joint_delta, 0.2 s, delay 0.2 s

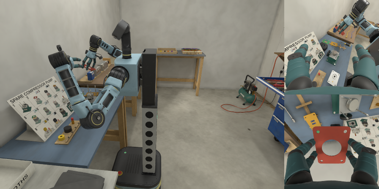R joints 95 52 -59 128 94 -104 -7, 405 -145 307, 37 10 -92, 10 98 14, 76, tips 18 -46 131, 19 46 132, -19 46 132, -19 -46 132. L joints 20 58 35 125 -53 90 -96, 347 242 419, 33 -87 -36, -90 -41 17, 112, tips 19 66 131, 19 -66 131, -19 -66 131, -19 66 131. Torso joints 657. Base. Camera -163 1127 667, 9 -90 -42, -99 -10 0

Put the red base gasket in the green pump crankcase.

R501502502503502500501485t500513500i500479499m500479499r500521499 L500499503503501500503500 B519513488
